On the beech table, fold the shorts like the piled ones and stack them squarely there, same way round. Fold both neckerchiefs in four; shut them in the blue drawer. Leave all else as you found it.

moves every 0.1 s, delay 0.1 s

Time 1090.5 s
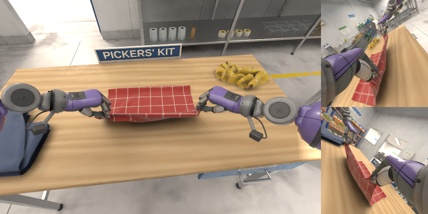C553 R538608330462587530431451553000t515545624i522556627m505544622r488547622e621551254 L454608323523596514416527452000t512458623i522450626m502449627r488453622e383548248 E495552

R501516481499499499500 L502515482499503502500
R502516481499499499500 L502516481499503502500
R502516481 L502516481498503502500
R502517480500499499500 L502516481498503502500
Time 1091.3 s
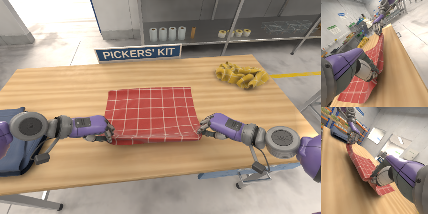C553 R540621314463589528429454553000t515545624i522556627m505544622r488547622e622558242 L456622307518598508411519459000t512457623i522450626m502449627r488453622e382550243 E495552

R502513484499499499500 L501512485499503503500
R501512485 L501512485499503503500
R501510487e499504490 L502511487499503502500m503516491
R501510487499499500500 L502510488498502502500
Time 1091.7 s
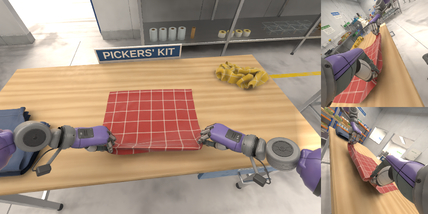C553 R540627307463589526428455552000t515545624i522556627m505544622r488547622e621561236 L456627300514599507408515463000t512457623i522450626m502449627r488453622e381550243 E495552

R502509489 L501509489499502502500
R502508490500499499500 L501508490499502502500
R501507491 L501507491
R500506492 L501506492499501501500
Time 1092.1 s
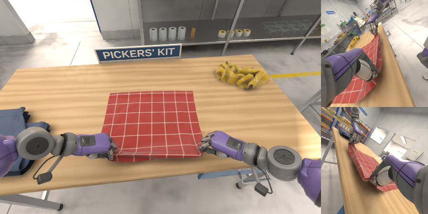C553 R541631302463589526427455551000t515545624i522556627m505544622r488547622e620563231 L457631296512599504407512465000t512457623i522450626m503448627r488453622e381551242 E495552

R500506493499499499500 L500505493500501501500
R501504495 L500504495500501501500
R501502498 L500502498500501501500
hold
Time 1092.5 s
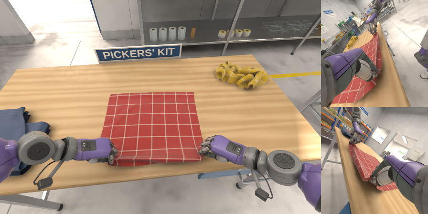C553 R541633300464590525426456551000t515545624i522556627m505544622r488547622e620564230 L457633293510599504406511466000t512457623i522450625m503448627r488453622e381552241 E495552

R500500500 L500500500
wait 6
R500504501 L500504502499501501500
R499508502499500498500 L500508503499502502500
R499510503498500497500 L500511505499503502500
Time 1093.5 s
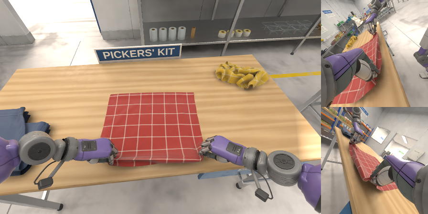C553 R541633300464590525426456551000t515545624i522556627m505544622r488547622e619564229 L457633293510599503406510467000t511457623i522450625m503448627r488453622e382552242 E495552

R500510504498500497500 L500511505500504502500
R500510503498500497500 L500511504500503503500
R500508503498500497500 L500510503499503503500
R501505502 L499506503
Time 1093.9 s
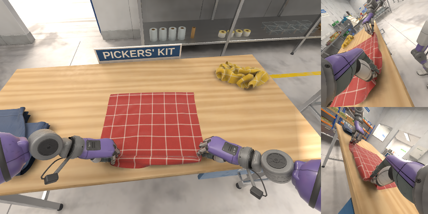C553 R541638301468592522424461552000t515545624i522556627m505544622r488547622e620564235 L457638295506600502404507472000t511457623i522450625m503448627r488453622e384555245 E495552

hold
hold
hold
hold
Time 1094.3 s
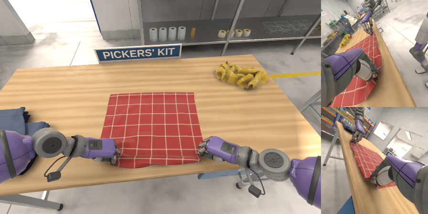C553 R541639301469593521424463553000t515545624i522556627m505544622r488547622e620563237 L457639296505600501404505473000t511457622i522450625m503448627r488453622e385556247 E495552

R499500499 L500502499500504501500
R499500498499500499500 L500504498500508502500
R500500497498500498500 L501504499500509503500
R501500498499500498500 L501504499500509503500
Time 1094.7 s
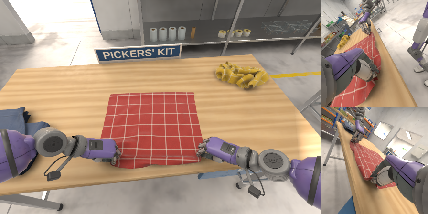C553 R541639301470593521423463553000t515545624i522556627m505544622r488547622e620563238 L457640295504600501402504479000t511457622i522450625m503448627r488453622e385557247 E495552

R501501499499500498500 L500503499499506502500
hold
L500503499
hold
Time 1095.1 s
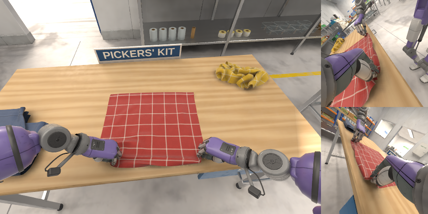C553 R541639300472594519423466554000t515545624i522556627m505544622r488547622e621559243 L457641295501600500401501487000t511457622i522450625m503448627r488453622e386558249 E495552

hold
R501500499t505536478m500496498 L499503499t509467481i497523488m502516491
R502499499t503524487i497482492m499502500r499506501 L497503498t507480490i498512494m501506495r499492501
R502499499t501499497i498502498m498517503r499516501 L496503498t505507500i500488501m500487500r499479502
R502499499t500478501i499516500m500525504r499523500 L496503498t504527502i500473500m501477499r499471500
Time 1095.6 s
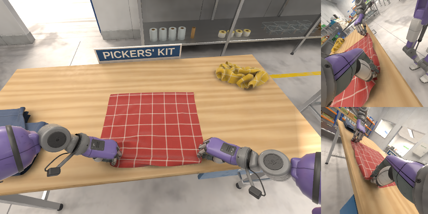C553 R541639300472594519423466554000t515545624i522557627m506545622r488548622e621559242 L457641295501600500401501487000t511456622i521450625m503447627r488451622e386557249 E495552

R502500498t500473502i501514499m499519503r500518499 L497502498t505532503i499475500m501479499r501480499
R502500498i501512499m500513501r501511499 L497500499t501524501i499480499m501483498r501491498
R502500498t499492500i500503499 L497500499t500509500i500492499m501489498r501494499
R502499499t500499500 L497500499t500501500i500497500m500496500
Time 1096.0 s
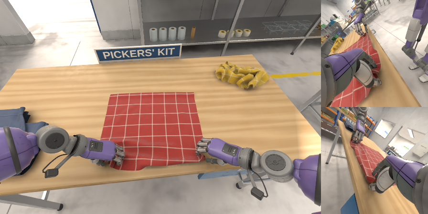C553 R542639299472594519423466553032t515522625i521572626m504568625r487571622e621559240 L455641294501600500401501487046t515485624i521424625m504423626r487425622e386557248 E495552

R502499499t500501500m500502500 L498500499m500500501
R503500498 L498500499
R502500498 L497500499
R502500498 L497500499m500501500
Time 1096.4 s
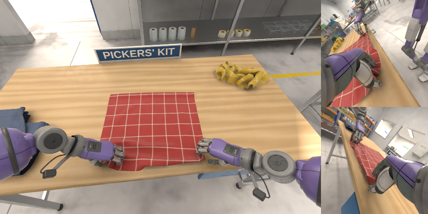C553 R543639299472594519423466553036t515521624i521572625m504572625r488572622e622559238 L454641294501600500401501487051t515486624i521420625m504419626r488420622e385557248 E495552

R502499499 L497500500
R503500498 L497500500
L497500499
R502500498 L497500499
